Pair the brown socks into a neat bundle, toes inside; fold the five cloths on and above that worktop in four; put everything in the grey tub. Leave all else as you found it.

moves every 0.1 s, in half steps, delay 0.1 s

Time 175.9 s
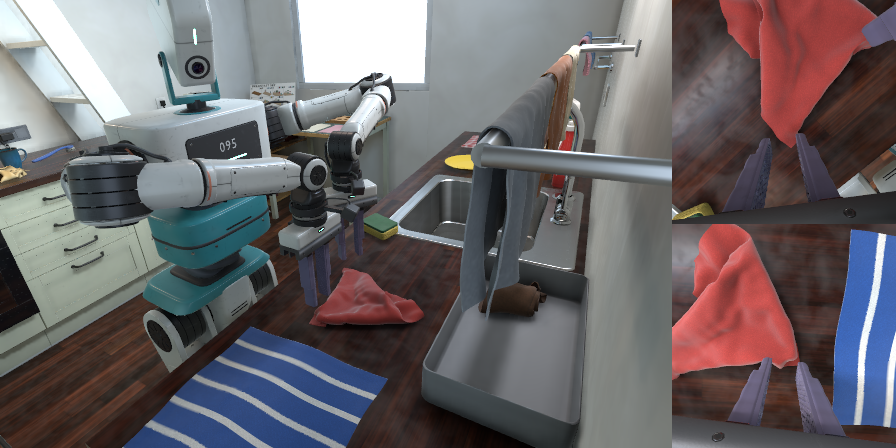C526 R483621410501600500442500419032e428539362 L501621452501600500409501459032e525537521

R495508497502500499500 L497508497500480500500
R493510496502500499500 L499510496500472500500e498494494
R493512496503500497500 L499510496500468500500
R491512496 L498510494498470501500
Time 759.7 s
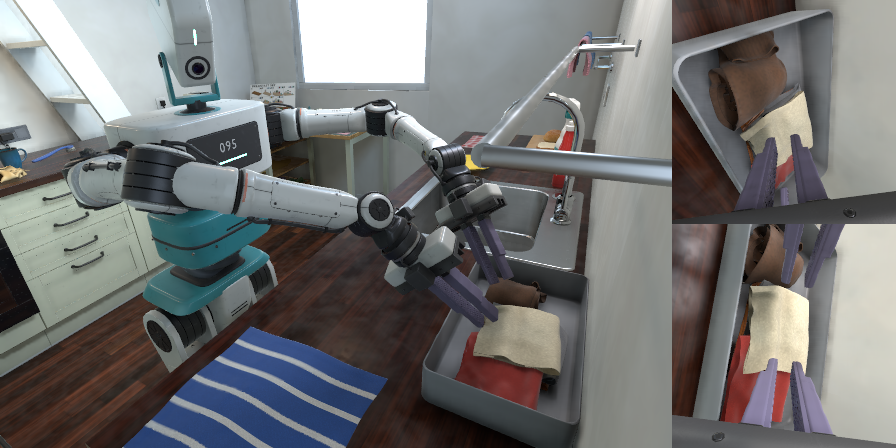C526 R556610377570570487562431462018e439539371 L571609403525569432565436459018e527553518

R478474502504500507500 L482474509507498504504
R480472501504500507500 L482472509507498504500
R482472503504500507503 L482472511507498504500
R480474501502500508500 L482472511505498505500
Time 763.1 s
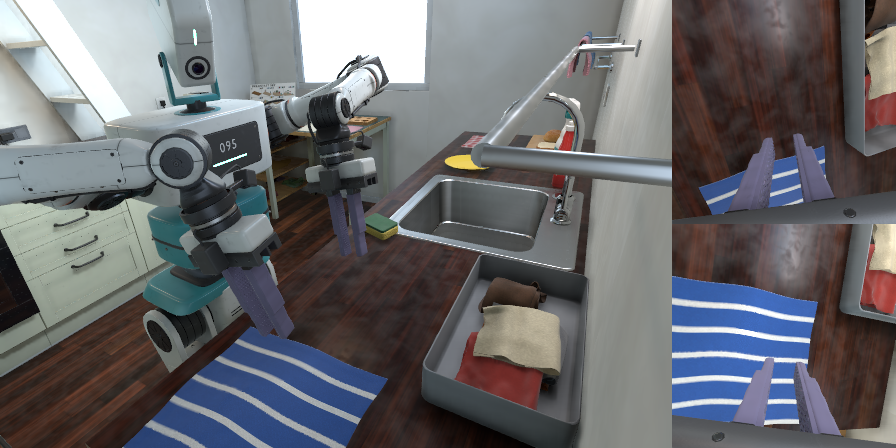C526 R471594356529596496582473450027e377531350 L500596411511596475582477448025e516525498

R411518479500502516500 L421518491510498506503
R414518480502500516500 L421520491510498506500
R416522480502500514504 L421522491510500506505
R416528480502502514500 L421526491510500506500
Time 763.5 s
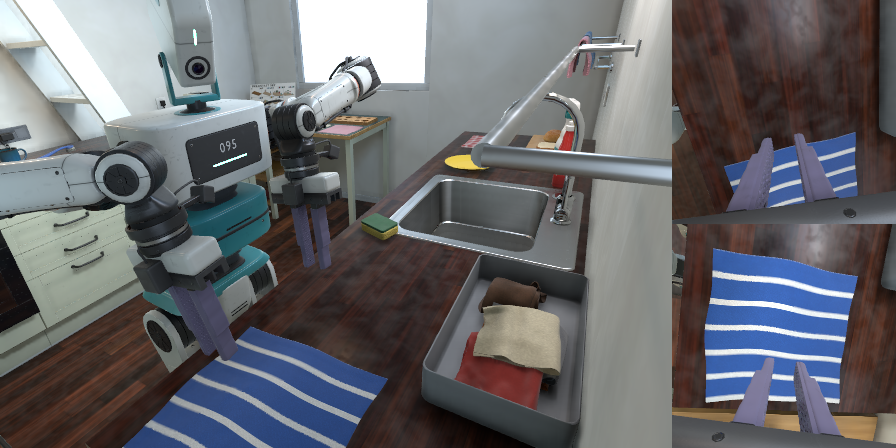C526 R451598351518598497584483449027e364537350 L482600408507598484584485448028e510525486

R417534484502502514506 L423532490510500506500
R419538483501500512500 L424536488511500503500
R419540483501500512500 L424540488509500504504
R423540486503500512500 L428540489509500504500
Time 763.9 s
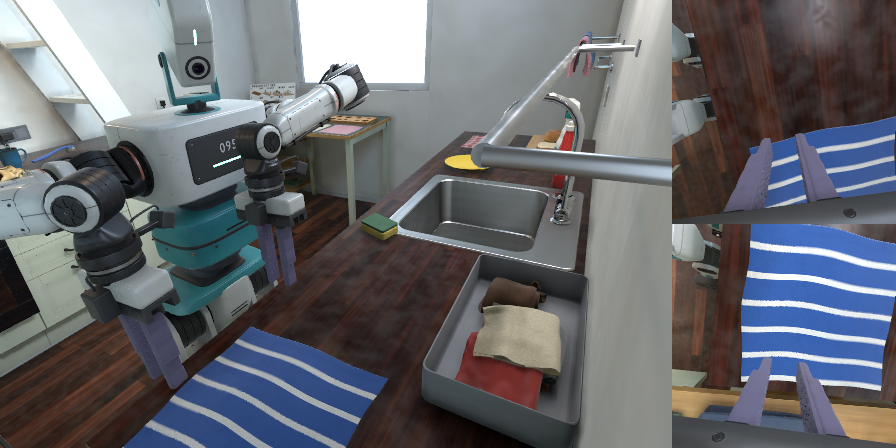C526 R433605347509600498585491448033e352547353 L465607406504600492584492447030e502528474

R437536490503500512500 L442534491507500504500
R465522493 L465520495e483524476
R489508497499500502503 Le504528491
L500500500500500500500e512534497
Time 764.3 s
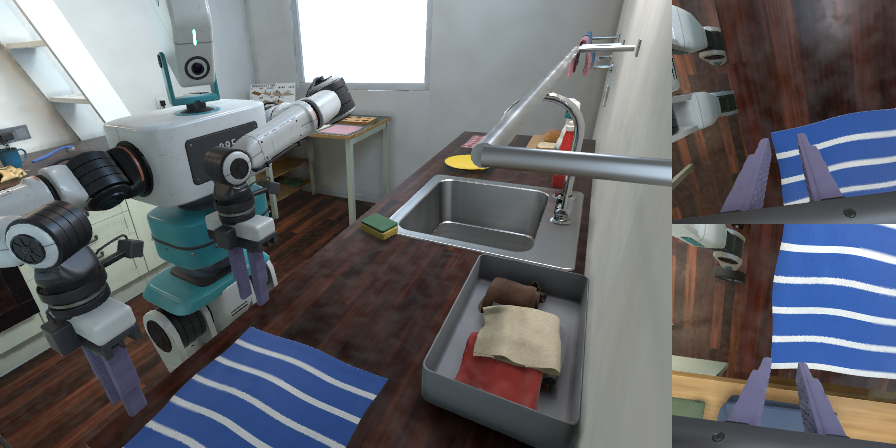C526 R419613344503600500585498448033e344555356 L452614404502600498584497447034e495533465

R489508499501500502500 L489506497502500501500e504538491
R474516495502500506500 L476516494
R476514496 L476514496502500499500
hold
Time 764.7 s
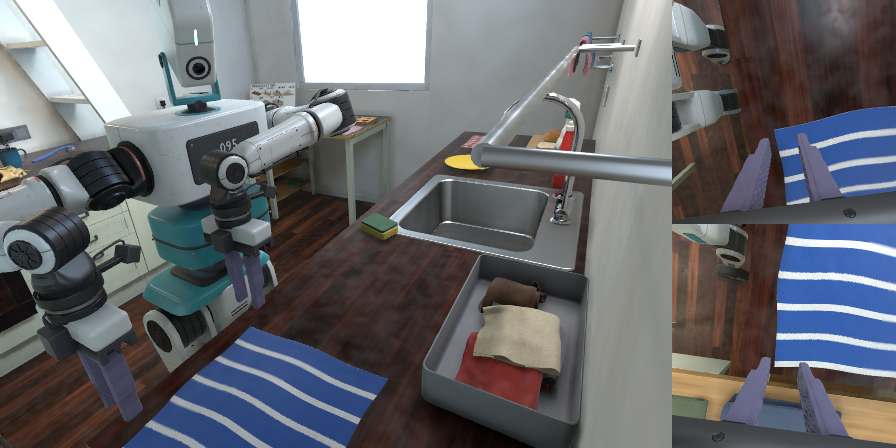C526 R416615344500600500586500448036e343557357 L450616403501600499584499447034e495539463

R500500500
hold
hold
R500506500 L500504500
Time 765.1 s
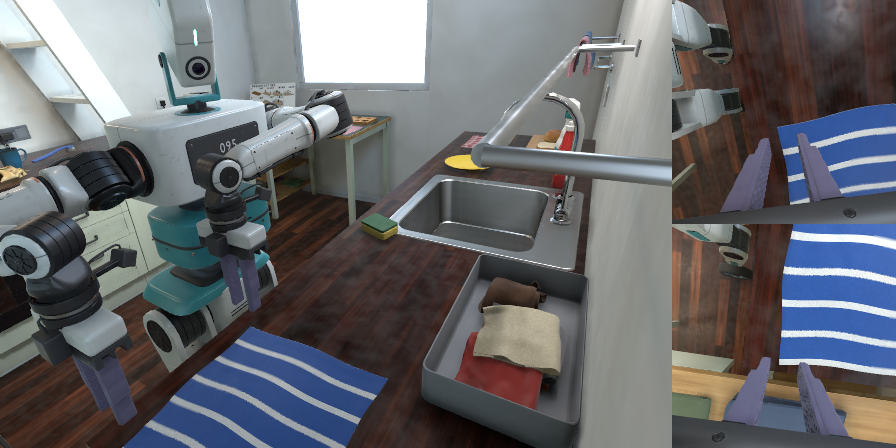C526 R415615344500600500586500448036e342558357 L449617403501600499585499447034e494539462

R499512498 L502510499500500500503
R501520496499496498500 L501518498498498501500
R500526494499494498500 L499526498
R500530494498494499500 L500528500498498501500
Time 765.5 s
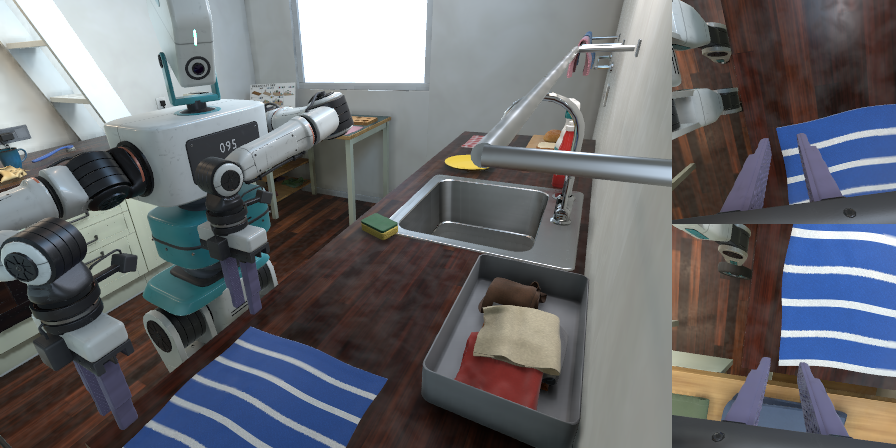C526 R415618343500600500586500449036e342558358 L449619403501600499585498447038e494540462

R500532494498494499503 L502528499498498501500
R500532494499494496500 L503528497
R500530494499494496500 L499528498498498501500
R501524496 L500524500
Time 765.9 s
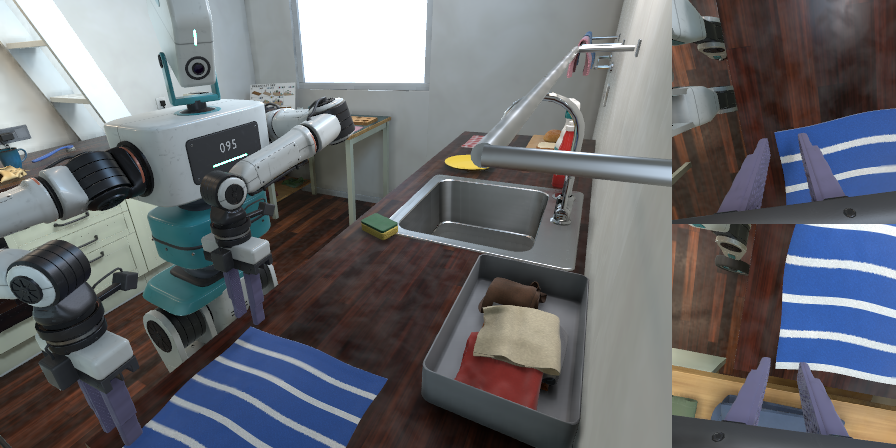C526 R415625342502600499588498453036e341559358 L449625403501600498586498448037e494543462

R499518498499498498500 L502518499
R499516498e498494499 L500516500
R499520498 L498518501
R500520500 L500518500
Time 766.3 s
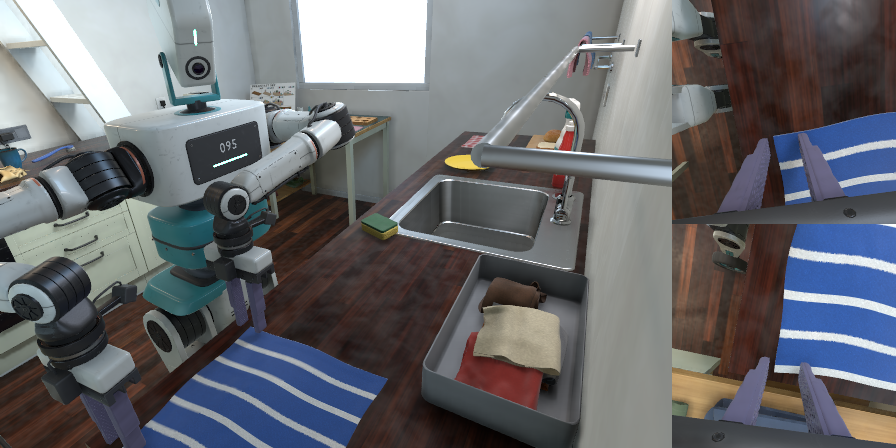C526 R415630341503600499589497455039e340559359 L449630403501600497586498449037e495545461

R502516499 L502516499
R500510500 L500508500
R500504500500500500495 L500502500499498498496
R500502500
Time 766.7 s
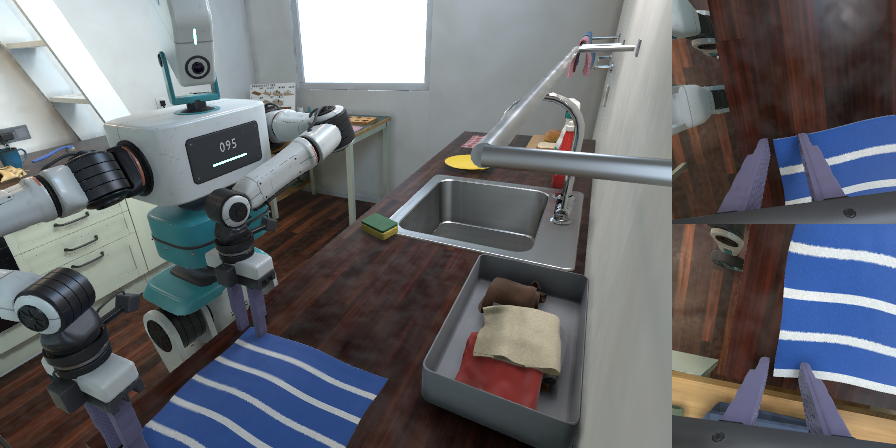C526 R415633341503600499589496455039e340559359 L449633403501600497586497449037e494546461

R502502499500500500490 L501504498500500500492
R504502499
R503502497500500500495 L503502497500500500487
L503502497
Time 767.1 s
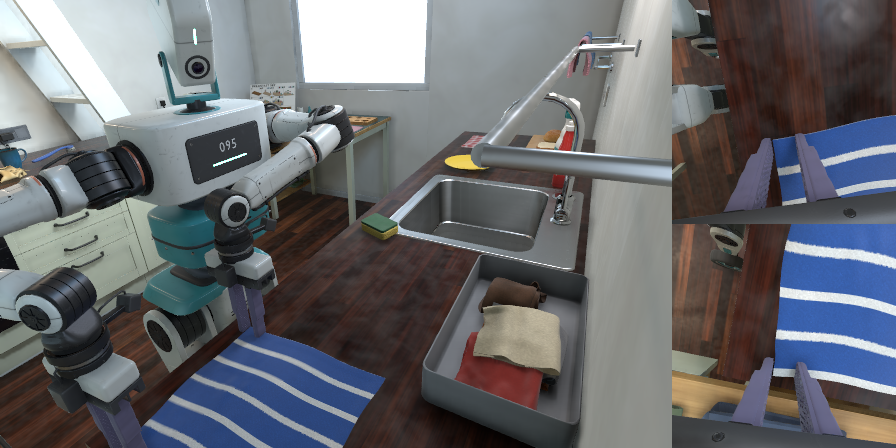C526 R416633341503600498589496455029e341558358 L449633403502600497586497449030e494546461

R502502499500500500496 L503504497500500500495
R504502499 L503502497
L504502499
hold
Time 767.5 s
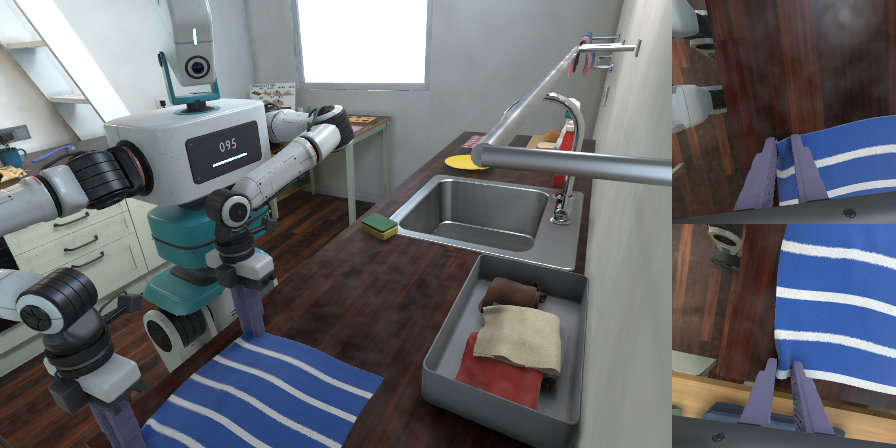C526 R416633341503600498589496455020e341558358 L450633402502600497586497449019e494546461

hold
R501502498501500502496 L502502499500500500496
R503502497501500502490 L503504497500500500490
R504502499500500500492 L505504496501500502492
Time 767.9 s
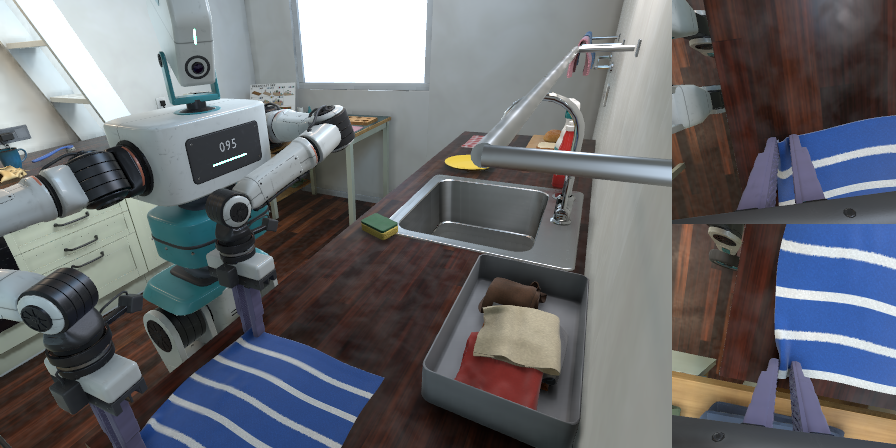C526 R417633340503600498589496455016e342558358 L450633402502600497586497449015e494546461

R504502499500500500495 L506504498501500502495
R503502497
L502504499
hold
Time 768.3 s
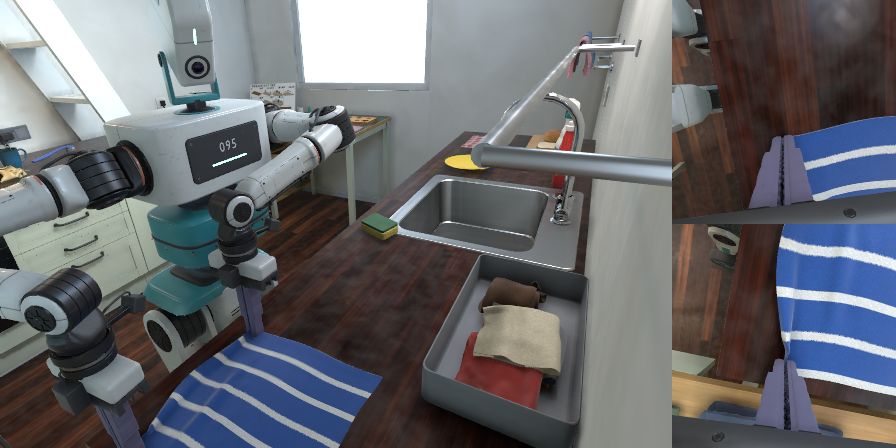C526 R417633340503600498589497455003e343557357 L451633401501600497586497449002e495547461

hold
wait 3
R501490498 L504492499
R503474497502500499500 L505478496500502500500
R507460496501502498500 L507460496498502501500
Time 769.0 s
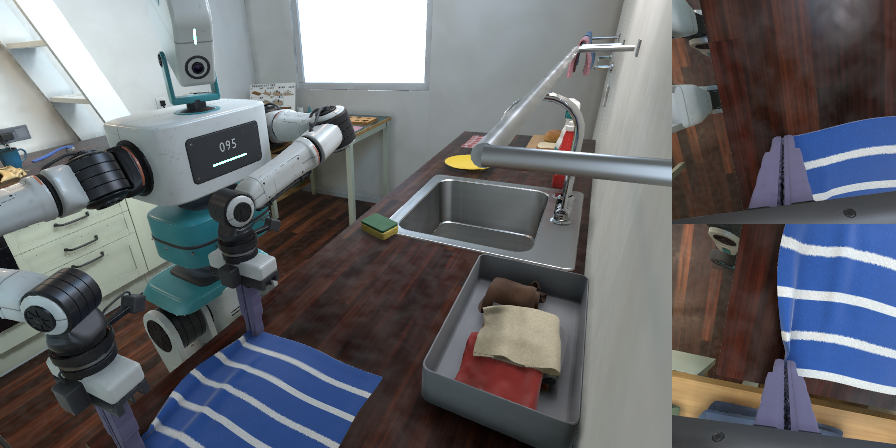C526 R418632340503600498589497455003e343557357 L451632401501600497586497449002e495546461

R510450497501502498500 L509450495496502501500
R513442494503502497500 L513444494496502501500
R517438493503502497500 L518440491496500499500
R519438493503502495500 L522438490496500499500
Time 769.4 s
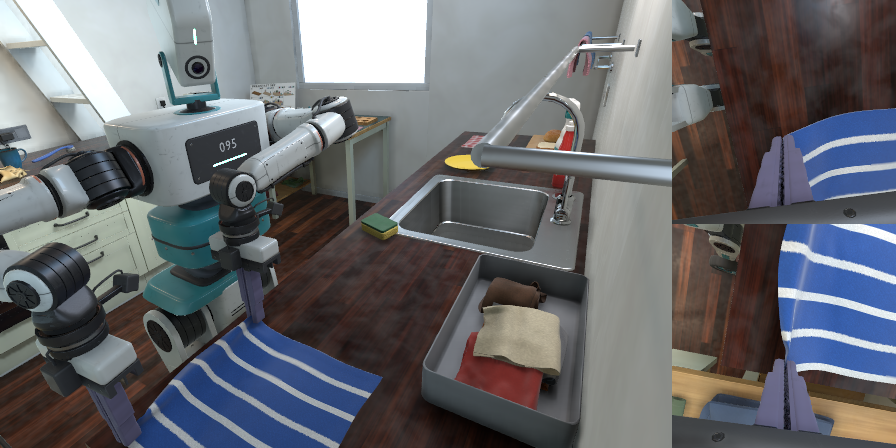C526 R420621339505600500589496454003e344556356 L453622400501600494585497448002e497541464

R519438495503500495500 L523438492496500501500
R521438494503500495500 L523438492494500500500
R521438494503502495500 L525438491494500500500
R521438492501502496500 L525438491496502499500
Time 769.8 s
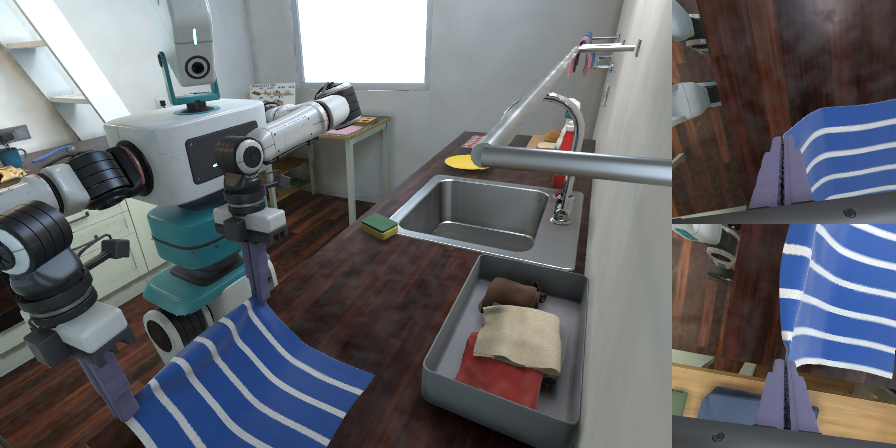C526 R424607338508600502588494453003e347553355 L458608398501600490585494448002e499535467

R525438493501502496500 L525438493495502497500
R526440497500502494500 L527438493495500497500
R527440499500502494500 L529438494495500497500
R529438498500502494500 L531440498495500497500
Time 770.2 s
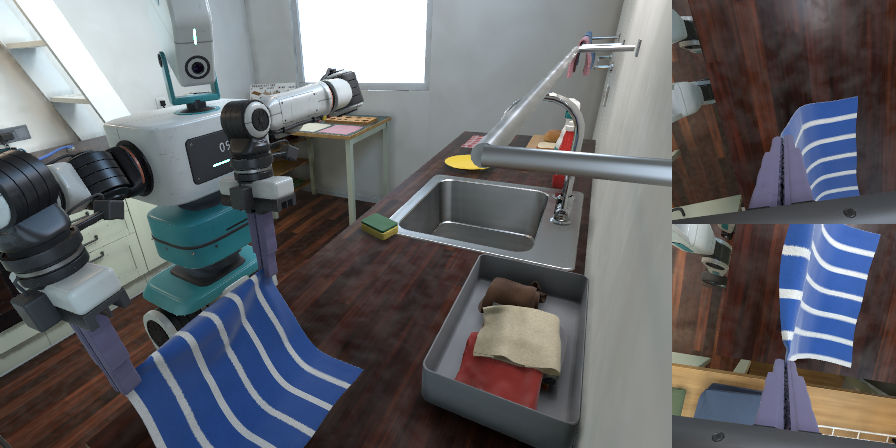C526 R429594336512599503587491452003e351548353 L464594396502599486585491448002e500529471

R527440501500502494500 L529440500493500498500
R526442503500502494500e522472496 L528442503493500498500
R523442508500502494500e518468499 L526442505495500497500
R523440516500502494500 L526442512495500497500
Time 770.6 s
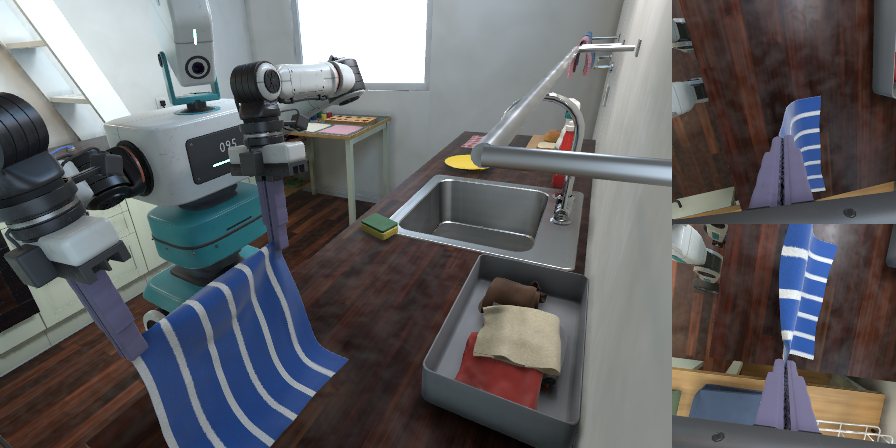C526 R435580337517598503586487450003e357543351 L471580396504598481585487448002e502523476

R525440522500502494500 L528440519495500497500
R528442527498500494500 L530442527495500497500
R530444533498500494500 L531444531497500497500
R530452540500502494500 L533452537497502497500
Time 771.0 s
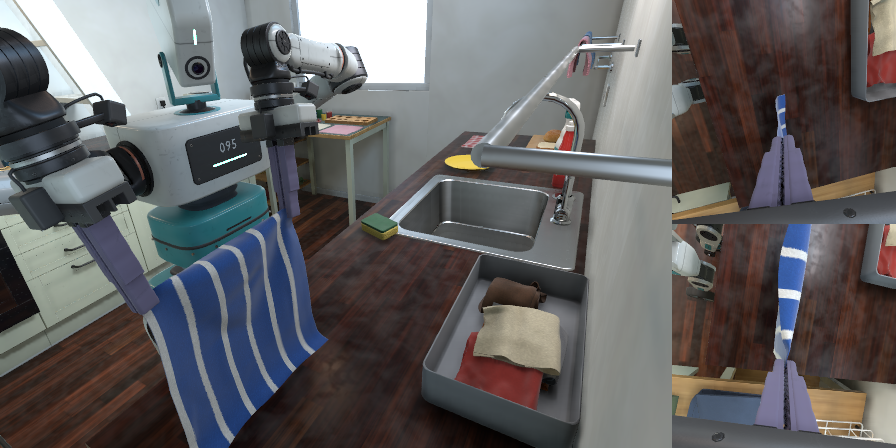C526 R441567341522598503585483449003e361536351 L477567401506597478584483449002e504518482

R528462542501500496500 L532460539495502497500
R531470543499500496500 L530472541495500497500
R531480545499500496500 L531480545
R530484550501500496500 L530486550498500499500
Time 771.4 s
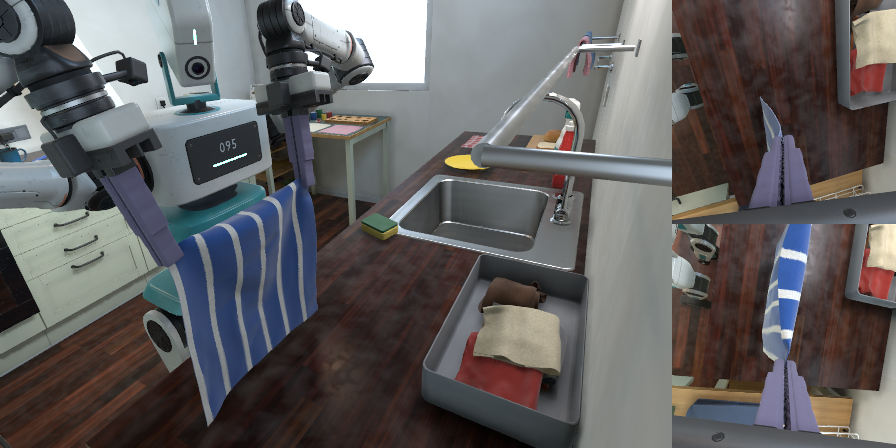C526 R447558351525597502584480449003e366531352 L484558409508596474584480449002e508515492

R531486554501500496500e516476506 L531488554498500499500
R532488557499500496500 L532488557498500499500
R533490559499500496500 L533488559498500499500
R533492561 L535492561498500499500
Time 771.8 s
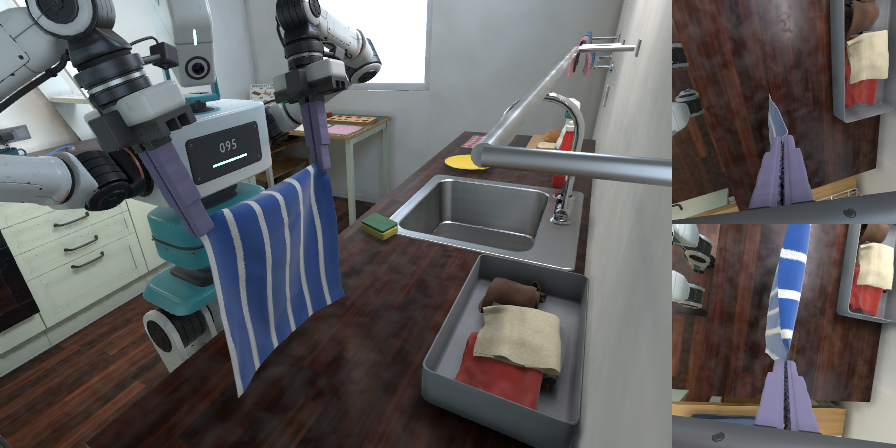C526 R454554362528596502583477449003e370526353 L491555421509595472583477449002e514516505

R533494561501498496500 L533496561498500499500e516508566
R533496561 L533496559498502499500e514508565
R533498559499500496500 L531496558
R532500557499500496500 L531500558499500498500
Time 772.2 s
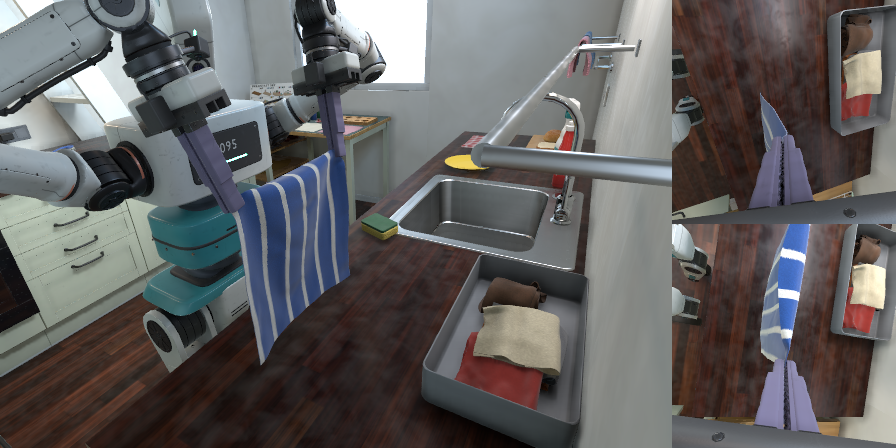C526 R462553376530595501583475450003e376520354 L498553435510595469583475450002e518518520

R530502556 L532502557499500496500
R531502558501500496500 L532502557
R531502558 L531504558498500499500
R531504558499498496500e533472520 L531504558498500499500
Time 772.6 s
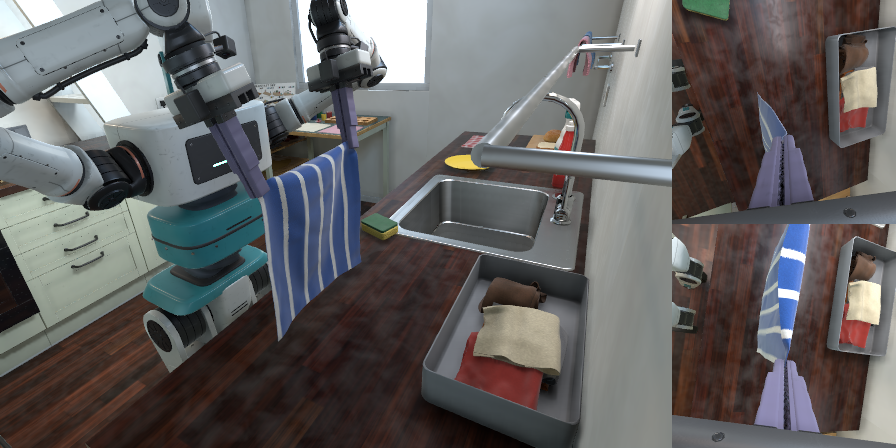C526 R468553389532595501582472450003e384515357 L505554447511594468582473450002e520523533

R531506558 L531506558499500498500
R528506555499500496500 L528506555499500498500
R525508547 L523508547499500498500
R520506536501500498500 L519506538499500498500
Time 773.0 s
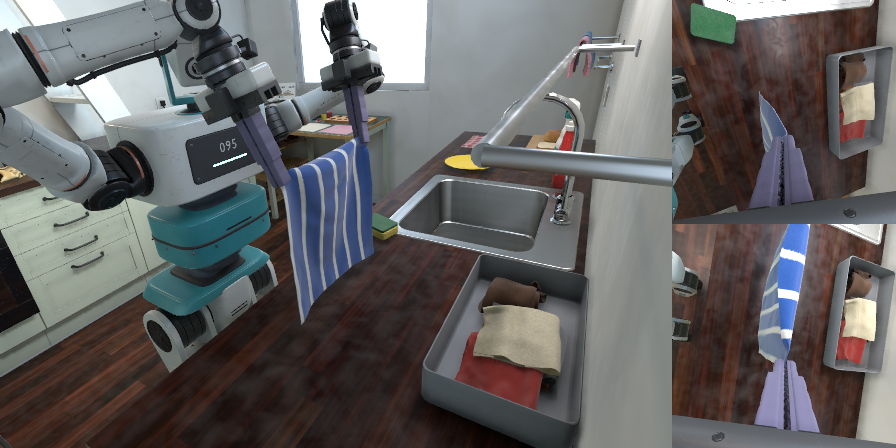C526 R475554402534594500582470450003e391510361 L511555460513593466582471450002e519529547

R516504527 L514504527
R508502514 L508502514
hold
hold
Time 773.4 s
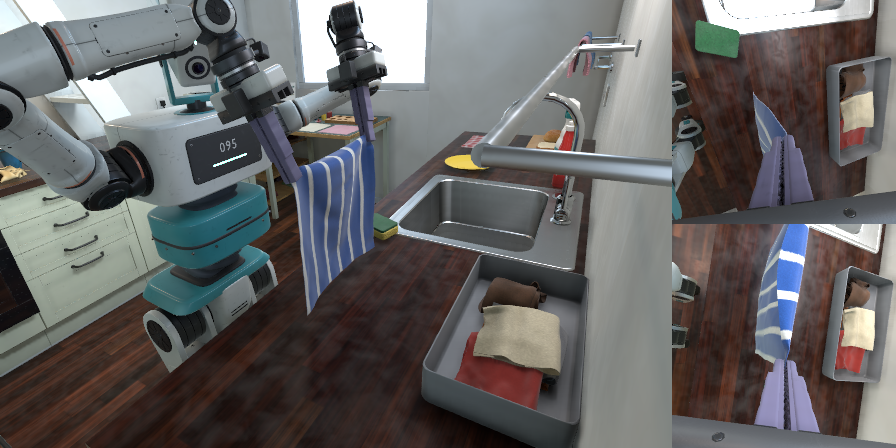C526 R478556408535594500581470450003e396508363 L515556467513593465581470450002e518532553

hold
hold
hold
hold
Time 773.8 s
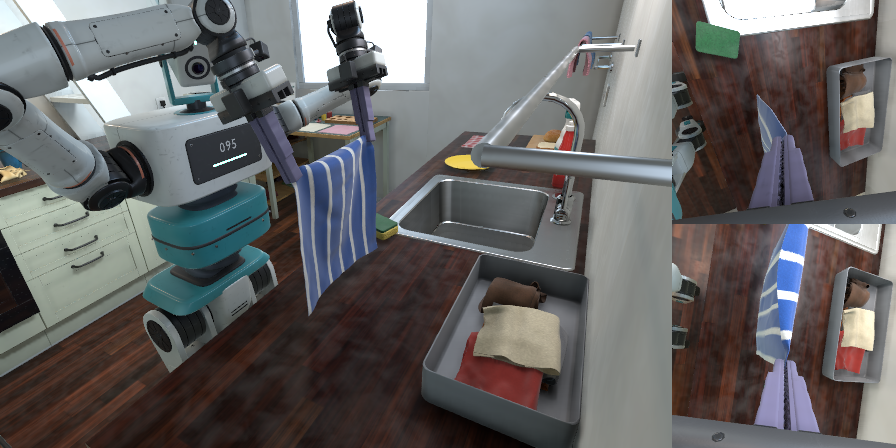C526 R478556408535594500581470450003e396508363 L515556467513593466581470450002e518532553

hold
hold
hold
hold
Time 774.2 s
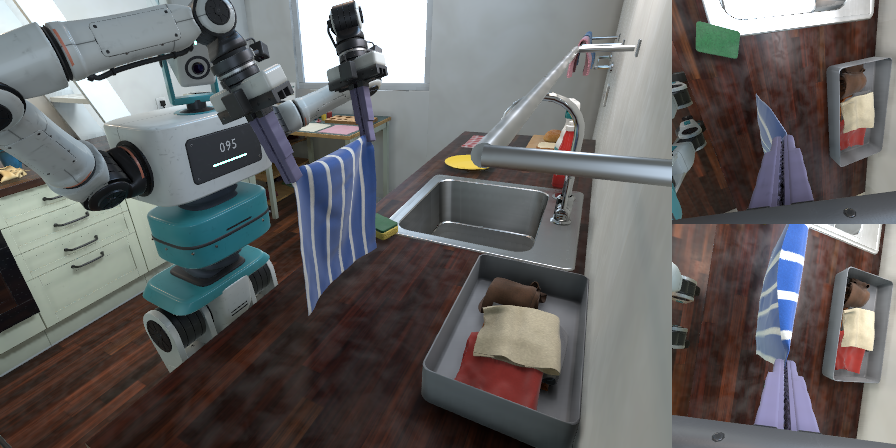C526 R478556408535594500581470450003e396508363 L515556467513593466581470450002e518532553

hold
R495508504 L495510504
R491518507 L491518507e495506520
R491526507498500501500 L492526508
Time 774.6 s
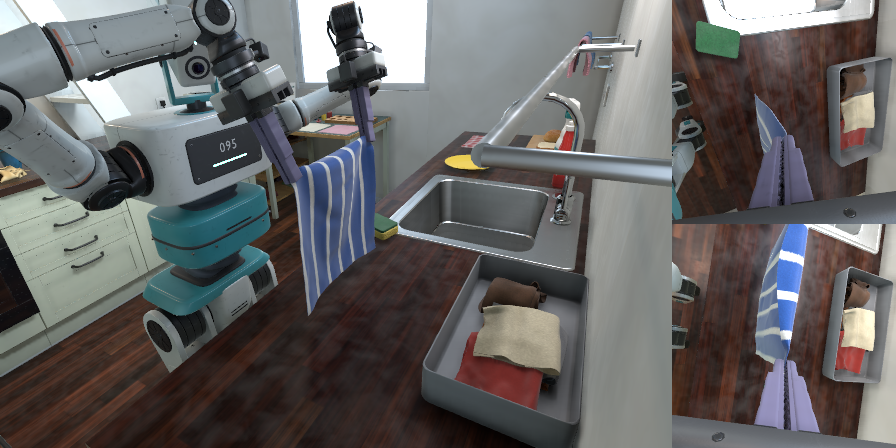C526 R478556408535594501581470450003e396508363 L514557467513593466581470450002e518533553

R493532506 L493530506
R499536502498500499500 L499536502498500501500
R505536496498500499500 L507536496498500499500
R518534489498500499500 L518534491499500496500
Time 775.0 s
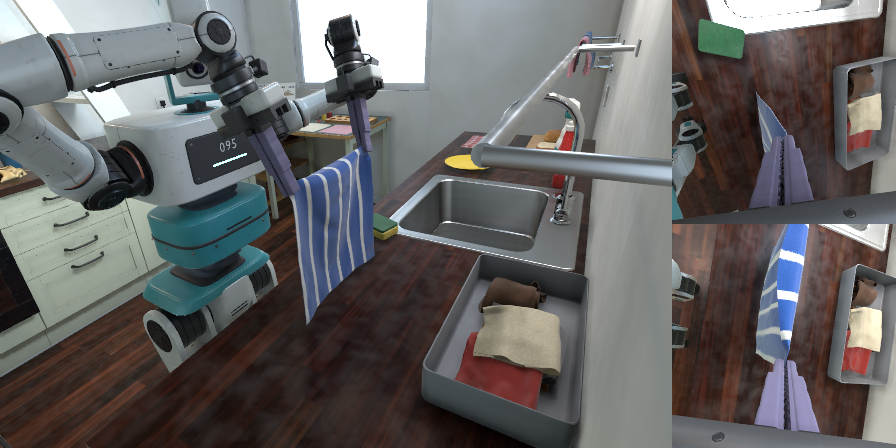C526 R477563409536593499581469451003e396509362 L513563468513593465581470450002e517535557

R526532482497500497500 L527532484497500497500
R532528481 L532528481497500497500
R532524481497500497500 L532524479499500496500
R533520478 L533520478499500496500
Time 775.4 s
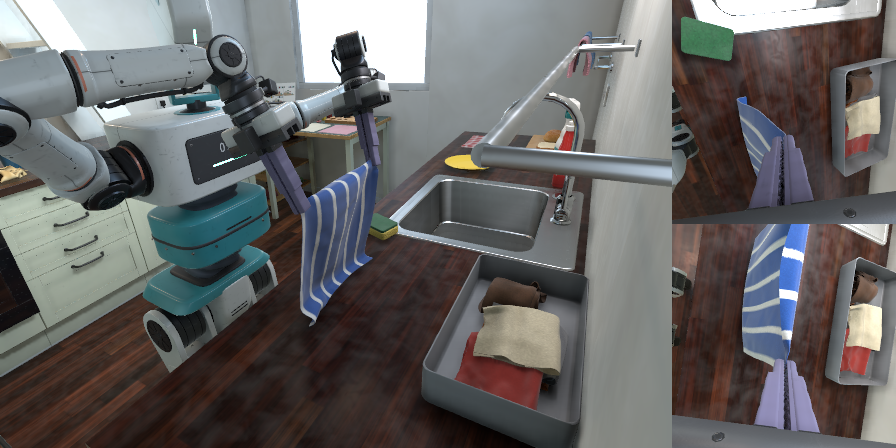C526 R482570406537593498581467451003e398512361 L518570465516592464581467451002e518539558

R533518476499500496500 L533518478497500497500
R535518478499500496500e513506501 L533518478497500497500
R535518478497500497500 L535518478
R534520480497500497500 L534520480497500497500
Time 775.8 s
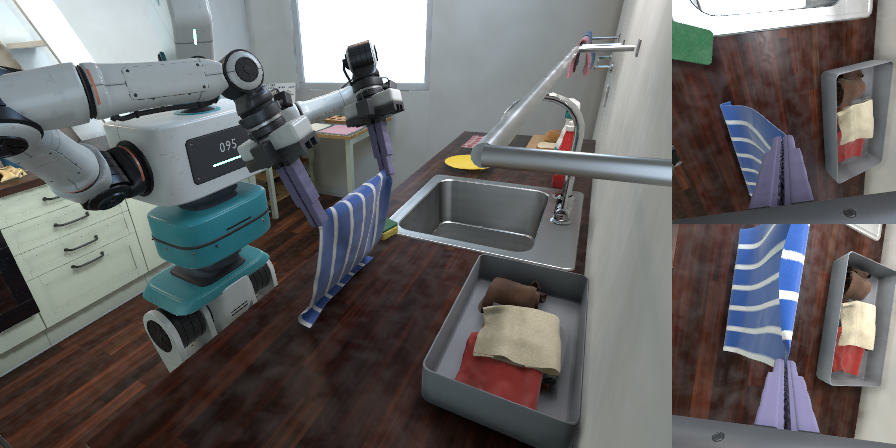C526 R489575401539592496580464452003e402514360 L526575460518591463580464451002e519541555

R532522481499500496500 L532524481e503504495
R530524481 L530526481
R528526482499500496500 L528526482499500496500
R528530482 L528528482
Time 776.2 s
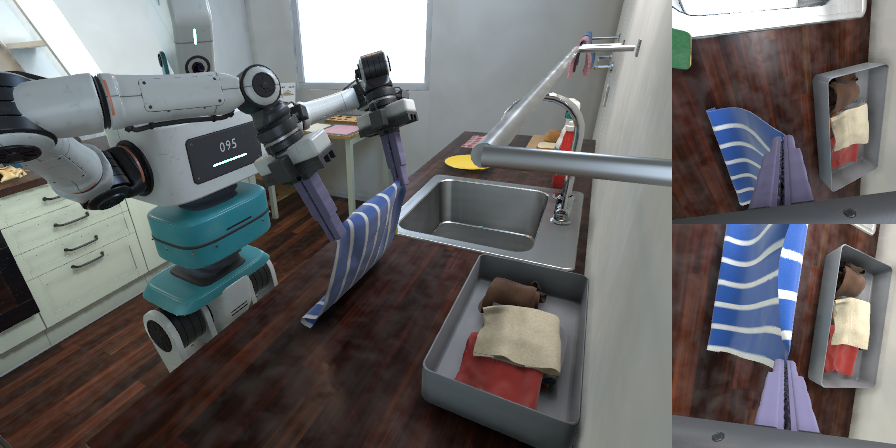C526 R497579397541591496579462452003e406516360 L533580456519590462579463452002e521543553

R528530482498502499500 L529528484
R528530482 L528530482498500499500
R527530484499500496500 L526532482497500497500
R526530482 L527530484
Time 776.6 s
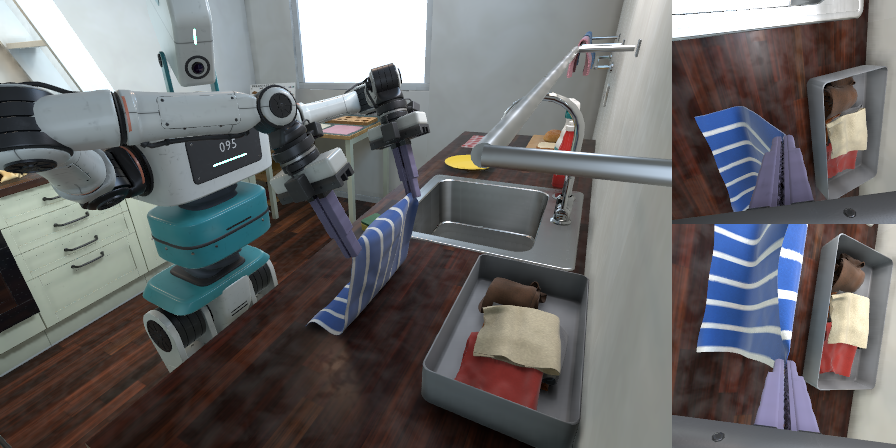C526 R503586393542591494578461452003e410519360 L539587452520590461579462452002e522545551

R526530482 L527532484
R528534482498500499500 L528536482499500498500
R532536481 L530538481
R530536481499500498500 L528534482498498499500
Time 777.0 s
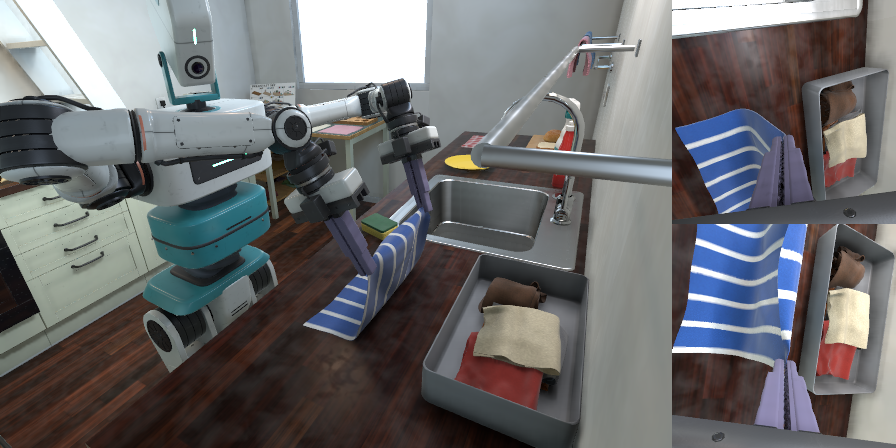C526 R509593389543590493578459452003e414524359 L545594448521589460578460452002e523548548

R525534485 L527534484
R516532489499500498500 L518532489499500498500
R509526495 L507526496
R488520508501500502500 L488520508501500502500
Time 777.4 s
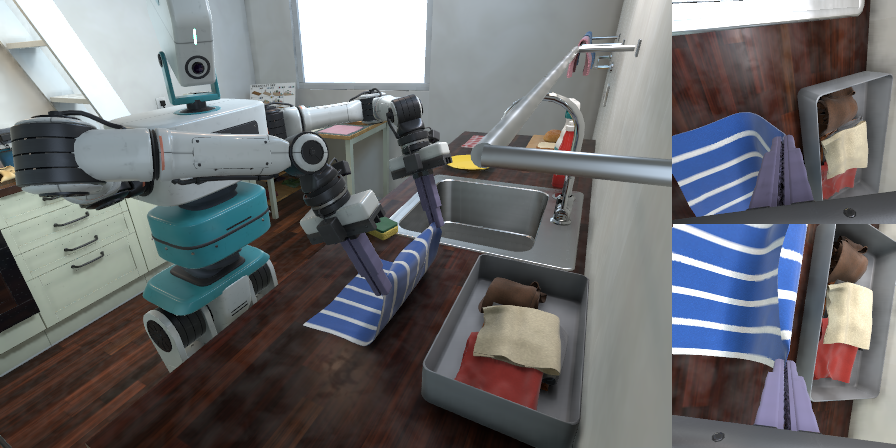C526 R515601386544590493578459453003e418528359 L551602445522589460578459453002e524552545

R470516519503500503500e489494497 L470516519501500504500
R463516523503500503500 L461514523503500503500
R461516523504500505500 L461516525504500505500
R461516523504500507500 L463516525504500507500
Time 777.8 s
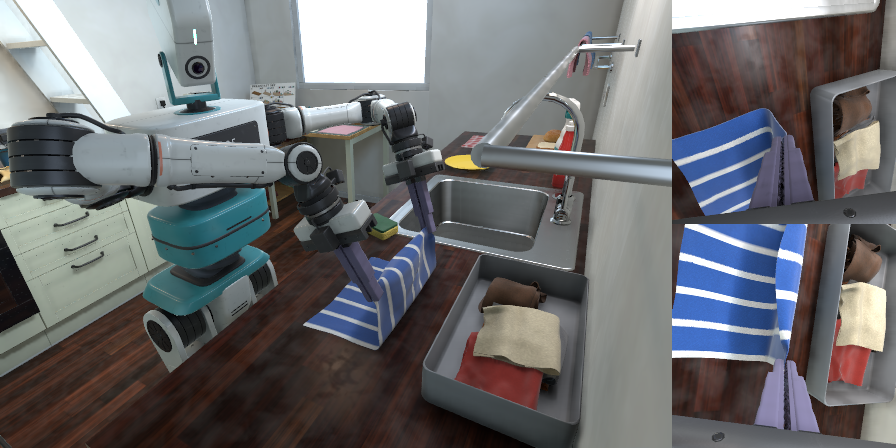C526 R510605389542590495578461452003e416528358 L546606448521590461579461452002e523553548

R463516523504500507500 L463516523504500507500e494498516
R465518522504500507500 L463518523504500507500e494498516
R465522522504500507500 L464520520504500507500e495500512
R467526522505500509500 L466524520507500509500
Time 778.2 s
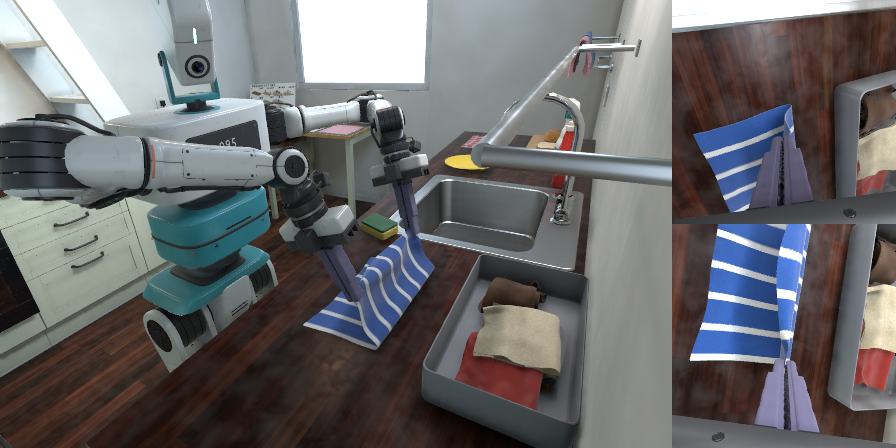C526 R501609394538593497580466451003e414528357 L537609453516592463581466451002e522553552

R470526519505500509500 L470526519507500509500
R473526516504500507500 L474528518504500507500
R477526515504500507500 L477526515504502507500
R482522511504500505500 L482522511504502505500
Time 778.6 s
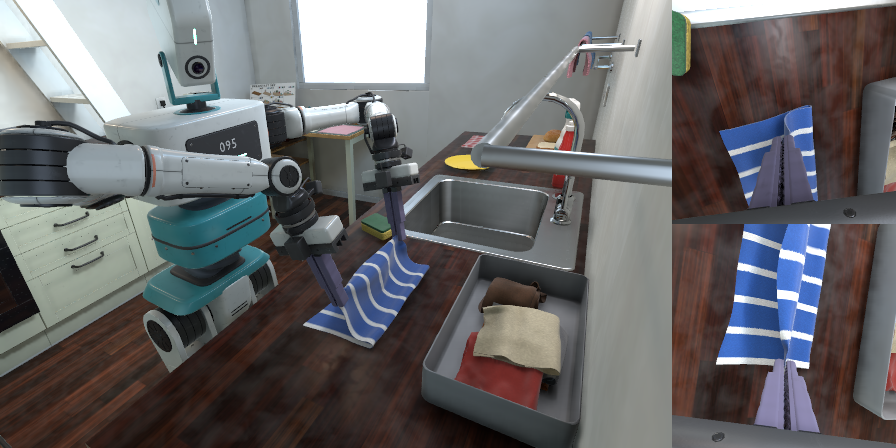C526 R494615398532595500582472450003e414530357 L531615457511594467582473450002e521554554

R488518508503500503500 L486518508503500503500
R493510504
L498502501
hold
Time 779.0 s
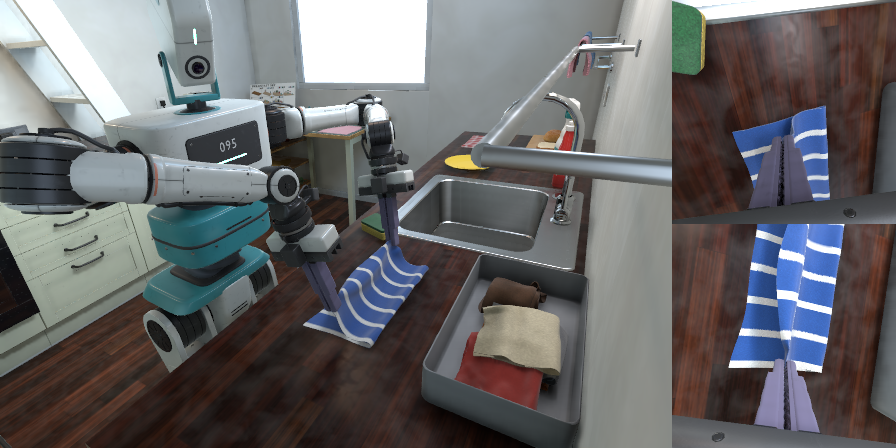C526 R492619400529596502583476449003e414531356 L527619459508595469583476449002e521556555

hold
hold
R496502501501500502500 L497502503501500502500
R491508505501500504500 L491508507502500501500
R486514508500500506500 L486514508506498500500
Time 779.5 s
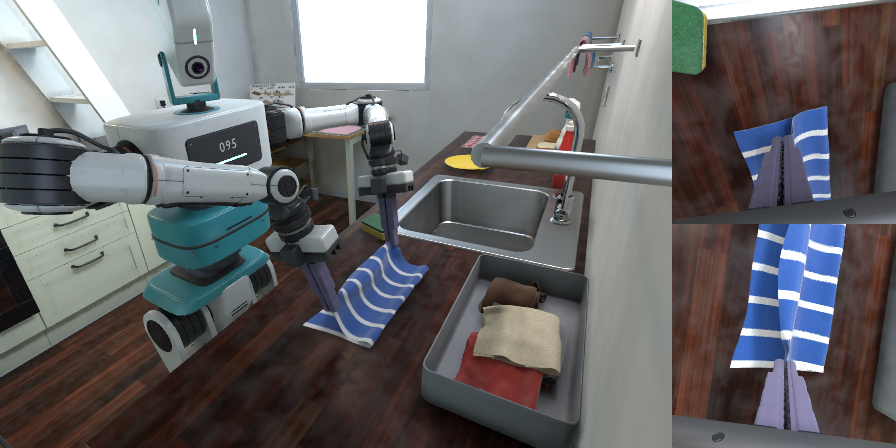C526 R491619400529596502583476449003e414532356 L527619459507595469583477449002e521556555

R482518509498502507500 L482518509509498502500
R482520509498502509500 L482520511509500502500
R482522509500500508500 L484522511509500502500
R484524509500500508500 L484522511509498504500
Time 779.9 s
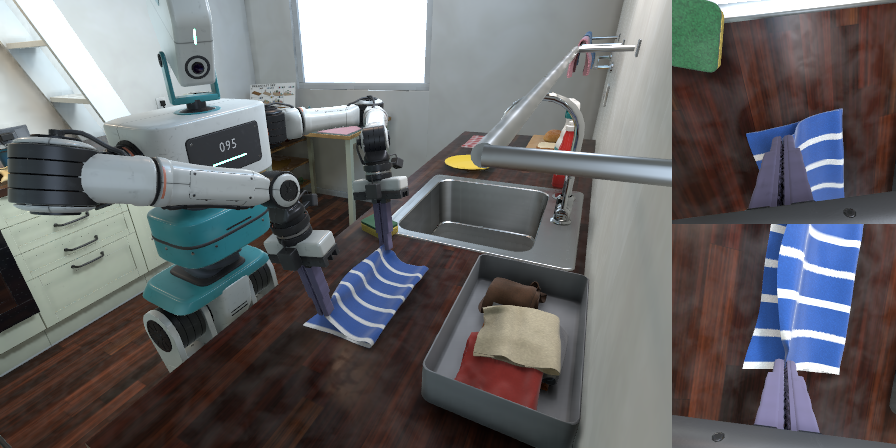C526 R487623402523597501584481449003e416532357 L523623461507597475584481449002e521556554

R484524509501502510500e517500510 L486522508510498506500
R485524506501502512500 L488524508512500505500
R487522506499500513500 L488524508512500505500
R489518505501500510500 L489520505510500506500
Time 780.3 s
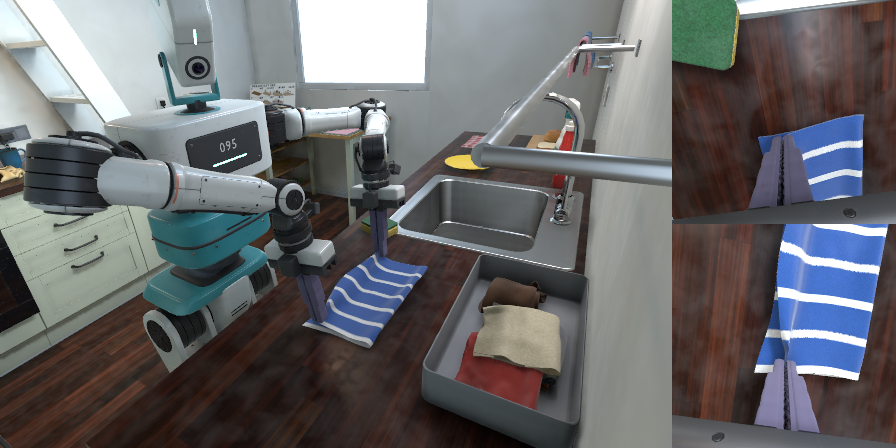C526 R484628404515599501585488448003e419533358 L520629463503598483585488448002e523558550

R492514502500500506510 L495514504505500503511
R494508502 L497506503502500501500
R495500504501500502520 L495500504500500500521
R493498504 L493498504
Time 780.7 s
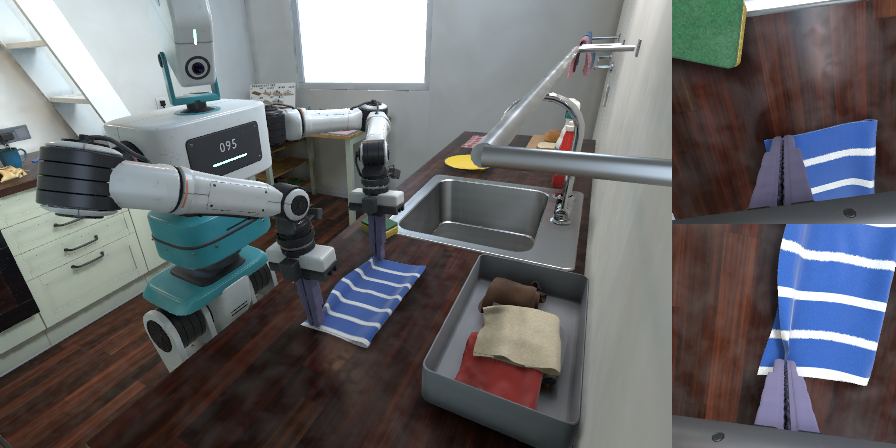C526 R482631405511599501585491448003e422534359 L519631464501599487585492448006e524559548

R493498504500500500522 L493500504500500500516
R493500504 L493500504
R493500504500500500503 L493500504500500500503
R495500504 L495500504
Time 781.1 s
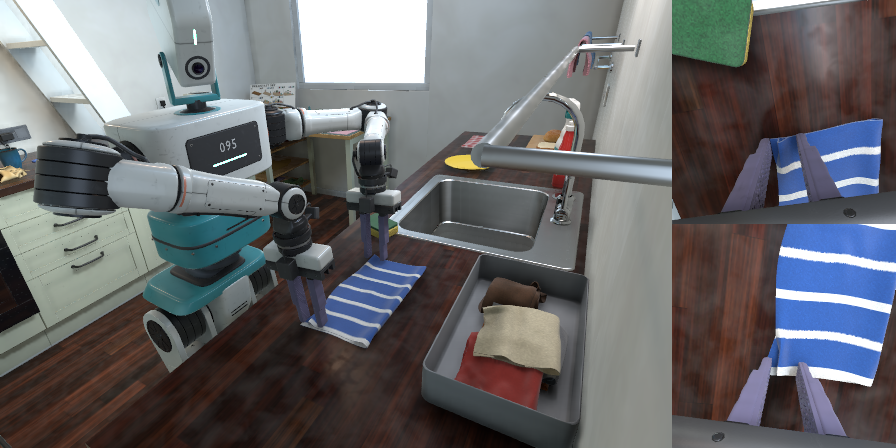C526 R480631405511599501585492448036e421534359 L517631465502599487585492448036e523559549

L497498503
R498494501 L498494501
R498486499 L498486501
R498478499501500498500 L498478501
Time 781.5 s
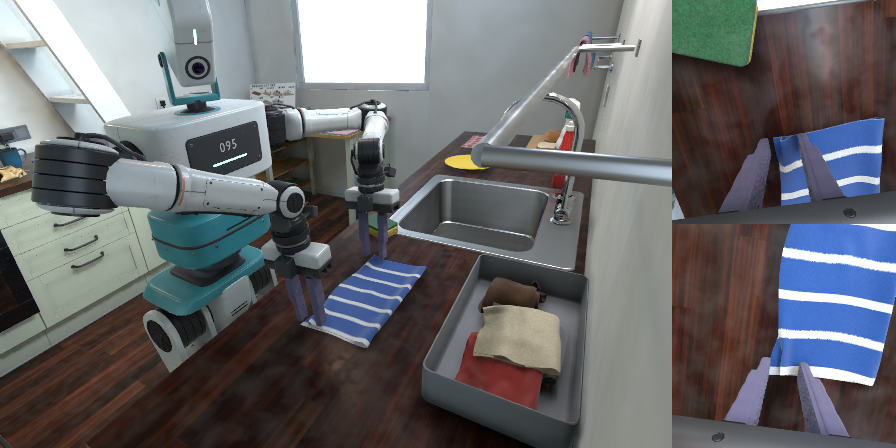C526 R480630406511599501585492448036e421534359 L516630465502599486585491448036e523559549

R496472499 L498472501e501482498
R495468497502500499500 L496468499
R495468497502500499500 L496468499
R495468497502500499500 L498468499
